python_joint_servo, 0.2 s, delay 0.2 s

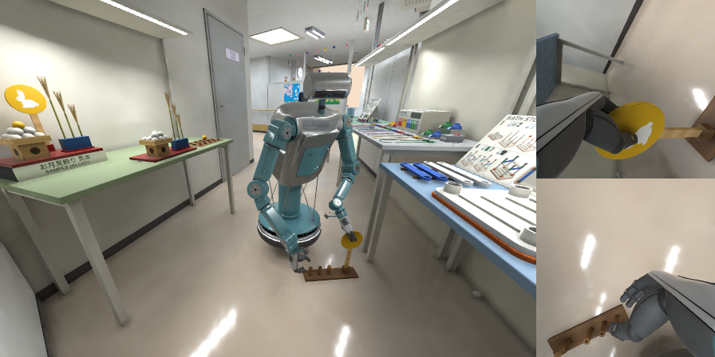R joints 20 28 -33 66 -127 40 -80, 385 -226 231, 15 81 -56, -10 -55 -83, 40, tips 15 19 124, 21 74 126, 4 74 125. L joints 40 19 -86 75 -40 -57 67, 441 102 275, 29 37 -88, -83 56 -4, 3, tips 16 -36 124, 22 -55 125, 5 -55 125. Torso joints 18. Base. Camera 911 -845 1036, -75 55 -37, 59 81 -1
right.servo_j([0.349, 0.497, -0.569, 1.144, -2.212, 0.696, -1.400])
right.gripper.move(0.040)
right.move_thumb(0.015, 0.019, 0.124)
right.move_index(0.021, 0.074, 0.126)
right.move_middle(0.004, 0.074, 0.125)
left.servo_j([0.693, 0.337, -1.502, 1.303, -0.701, -0.998, 1.163])
left.gripper.move(0.003)
left.move_thumb(0.016, -0.036, 0.124)
left.move_index(0.022, -0.055, 0.125)
left.move_middle(0.005, -0.055, 0.125)
torso.move(0.018)
base.move(0.000, 0.000, 0.000)

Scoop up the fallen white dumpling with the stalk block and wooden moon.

right.move_index(0.021, 0.074, 0.125)
right.move_middle(0.004, 0.074, 0.126)
left.servo_j([0.679, 0.306, -1.503, 1.279, -0.716, -1.008, 1.168])
left.gripper.move(0.000)
left.move_thumb(0.019, -0.060, 0.115)
left.move_index(0.020, -0.040, 0.118)
left.move_middle(0.005, -0.047, 0.121)
